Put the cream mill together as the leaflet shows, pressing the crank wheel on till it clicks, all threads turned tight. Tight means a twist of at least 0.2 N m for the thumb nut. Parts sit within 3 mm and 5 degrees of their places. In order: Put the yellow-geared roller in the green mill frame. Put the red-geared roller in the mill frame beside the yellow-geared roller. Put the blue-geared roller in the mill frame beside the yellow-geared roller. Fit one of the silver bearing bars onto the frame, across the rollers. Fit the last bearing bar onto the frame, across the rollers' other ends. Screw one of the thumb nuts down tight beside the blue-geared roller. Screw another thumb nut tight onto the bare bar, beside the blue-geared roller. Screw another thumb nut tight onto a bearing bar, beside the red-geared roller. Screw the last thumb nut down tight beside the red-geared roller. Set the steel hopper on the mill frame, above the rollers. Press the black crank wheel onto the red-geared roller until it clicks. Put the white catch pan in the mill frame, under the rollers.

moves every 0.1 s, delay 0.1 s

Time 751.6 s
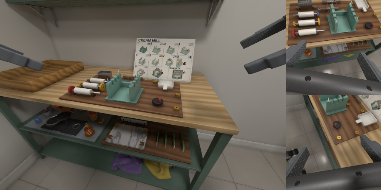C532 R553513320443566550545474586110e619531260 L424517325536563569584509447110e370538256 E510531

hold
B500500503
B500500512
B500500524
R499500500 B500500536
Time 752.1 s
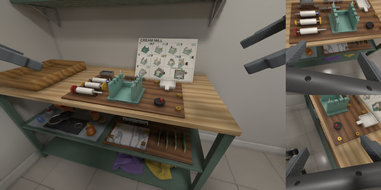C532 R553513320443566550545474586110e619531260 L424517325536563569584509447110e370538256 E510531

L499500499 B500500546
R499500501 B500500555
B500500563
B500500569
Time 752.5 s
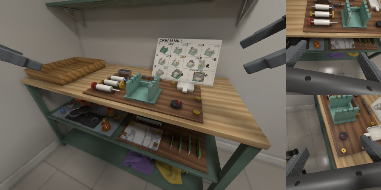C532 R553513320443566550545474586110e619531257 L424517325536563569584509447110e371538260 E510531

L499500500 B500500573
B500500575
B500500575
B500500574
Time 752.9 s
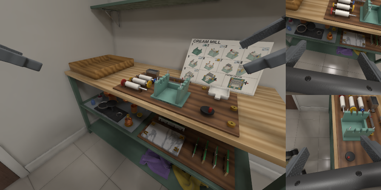C532 R553513320443566550545474586110e618531260 L424517325536563569584509447110e370539256 E510531

B500500571
B500500565
B500500558
B500500550
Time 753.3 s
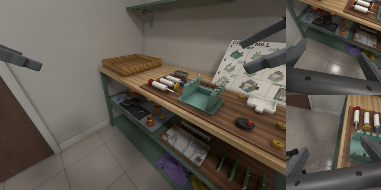C532 R553513320443566550545474586110e618531260 L424517325536563569584509447110e370539256 E510531

L501500500 B500500540
B500500529
R501500499 L501500501 B500500518
L501500501 B501500506
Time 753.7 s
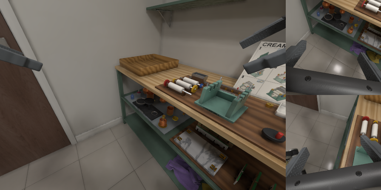C532 R553513320443566550545474586110e619531260 L424517325536563569584509447110e370538256 E510531

B508500496
B520500489
B534500483
B545499478
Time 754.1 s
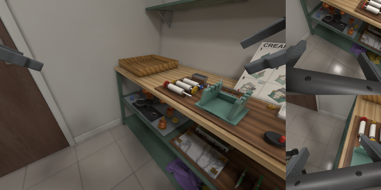C531 R553512320443566550545474585110e618531259 L424517325536562569584509447110e369538253 E510531

R501501501 L501501502 B553498473
B558498471
B561499470
L500500500 B559499470
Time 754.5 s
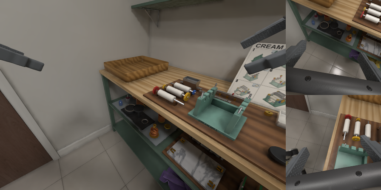C532 R554513320443566550545474586110e619531260 L424517325536563569584509447110e370538256 E510531

B554498472
B547498476
B537499481
L499500499 B525500487
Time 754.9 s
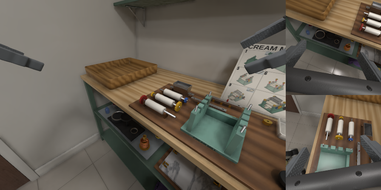C532 R553513320443566549545474586110e619531260 L424517325536563569584509447110e369538256 E510531

L499499498 B511500494
R499499499 B502500494
B499500486
B499500472
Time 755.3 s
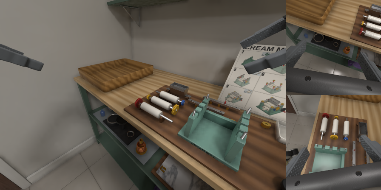C532 R553513320443566550545474586110e618531261 L424517325536563569584509447110e369538255 E510531

R501500500 B500500459
L501500500 B500500448
R501500500 L501500501 B501500439
B501500432
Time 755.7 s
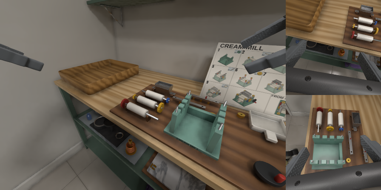C532 R554512320443566550545474586110e619531260 L424517325536563569584509447110e370538257 E510531

R501500500 B500500428
B500500427
R500500499 B500500428
B500500431
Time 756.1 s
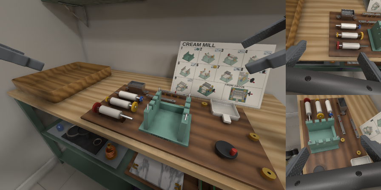C532 R554512320443566550545474586110e619531260 L424517326536563569584509447110e370538256 E510531

B500500437
B500500446
B500500457
B500500468
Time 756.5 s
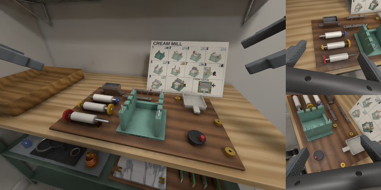C532 R554513320443566550545474586110e619531260 L424517326536563569584509447110e370538256 E510531

R499500501 B500500481
L499500499
hold
R499500500
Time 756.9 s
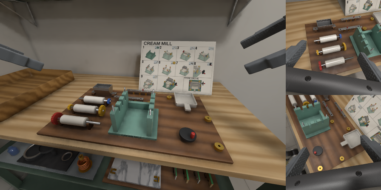C532 R553513320443566550545474586110e619531260 L424517325536563569584509447110e370538256 E510531

hold
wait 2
R500497500e500497500 L500497500e500497500
R500490500e500490500 L500490500e500490500
R500482500e500482501 L500481500e500482500
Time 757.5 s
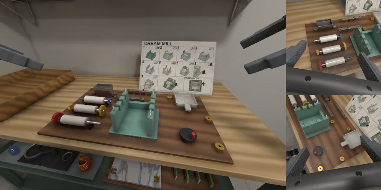C532 R553512320443566550545474586110e618530260 L424517325536563569584509447110e370537256 E510531

R500476500e499477501 L500476500e500477500
R500476500e499478502 L500476500e500476500
R500478500e499479502 L500478500e500477500
R500481500e501480499 L500481500e500481500
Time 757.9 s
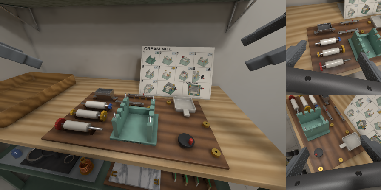C532 R553511320443566550545474586110e618530261 L424516325536563569584509447110e370536257 E510531

R500488500e502484496 L500488500e500488499
hold
hold
hold
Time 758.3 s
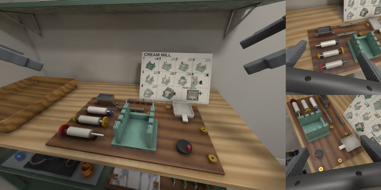C532 R553513320443566550545474586110e619531260 L424517325536563569584509447110e370538256 E510531

hold
hold
E501505
E506525
E512552
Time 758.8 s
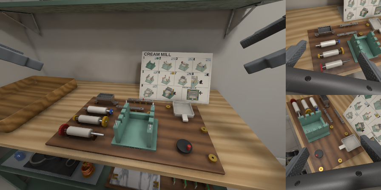C532 R554512320443566550545474585110e619531260 L424517326536563569584509447110e370538257 E510532

E516570
E515567
E510544
hold
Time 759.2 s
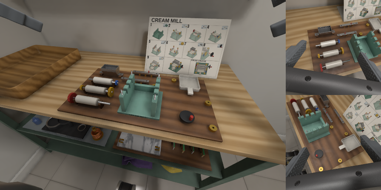C548 R559508319446566553550474583110e620526255 L430512332540563567581509442110e371533267 E513547

hold
hold
hold
hold
hold
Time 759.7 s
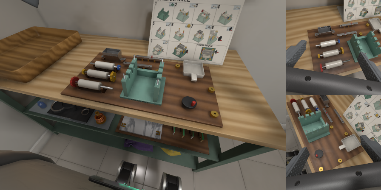C550 R559507319447566554551474582110e620525255 L431512334541563566580509441110e372532269 E514550

L502507503499504500460
L504516506498509501460
R500500500 L506528510497516502460
L508538513495522503479
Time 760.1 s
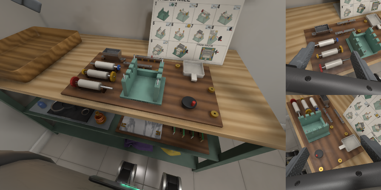C550 R560507319447566554551474582110e620525255 L433519336549565558571509430068e372535269 E514550

L510545516495525503500
L510547516495526503500
L509548516495527504500
L508548516496527505500
